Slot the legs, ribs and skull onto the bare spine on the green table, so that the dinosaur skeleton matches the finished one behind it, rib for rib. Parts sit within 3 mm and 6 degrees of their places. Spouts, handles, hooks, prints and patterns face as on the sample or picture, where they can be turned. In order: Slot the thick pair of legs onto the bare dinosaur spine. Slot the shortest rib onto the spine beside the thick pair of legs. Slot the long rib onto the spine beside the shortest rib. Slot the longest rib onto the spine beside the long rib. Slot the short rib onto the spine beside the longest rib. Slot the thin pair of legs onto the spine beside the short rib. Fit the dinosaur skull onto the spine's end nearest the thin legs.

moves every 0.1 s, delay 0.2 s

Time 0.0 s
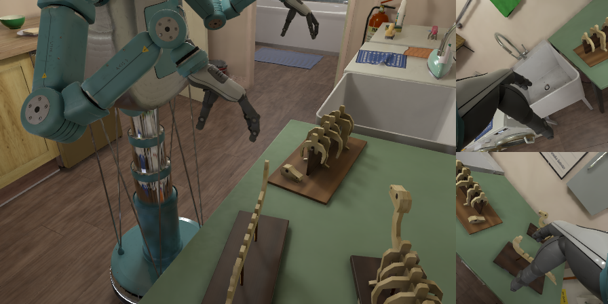C532 R497586405500600500595500469096t515488623i521606624m504606625e414576398 L564583589500600500405500531096t515512623i521394624m504394625e482570615

hold
B500496497
B502487489
B503475478
B504463468
B505453460
B506445454
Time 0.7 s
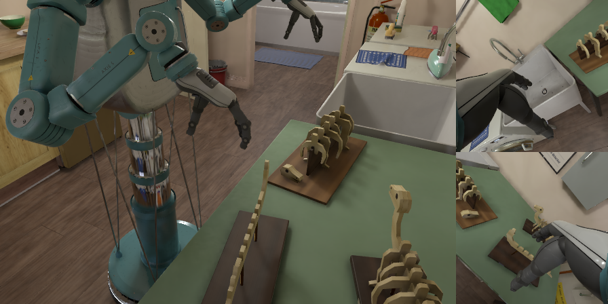C532 R493586398500600500594500466096t515488623i521606624m504606625e409576393 L566584580500600499406500534096t515512623i521394624m504394625e484570608

B506440450
B506439448
B505440448
B505443451
B505448456
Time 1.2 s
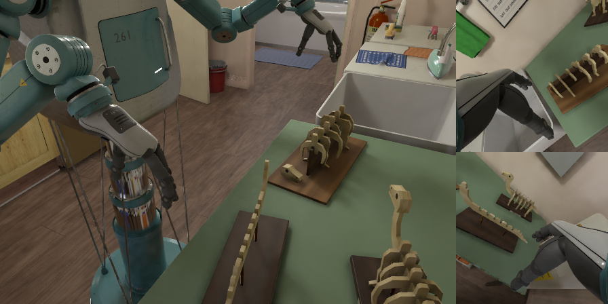C532 R460586353500600500586500448096t515488623i521606624m504606625e380576369 L568583517500600500415500552096t515512623i521394624m504394625e493570566

B504457463
B503468472
B502479482
B501491492
hold
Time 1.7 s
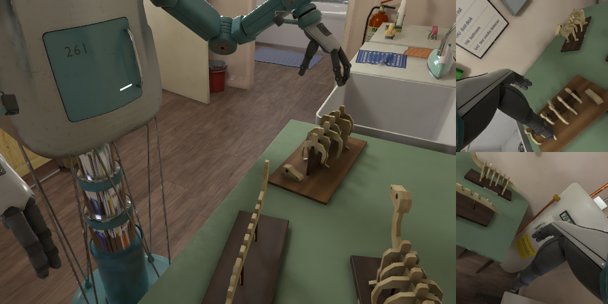C532 R430586326500600500577500436096t515488623i521606624m504606625e352576352 L560583472500600500423500564096t515512623i521394624m504394625e494570529

hold
hold
hold
hold
hold
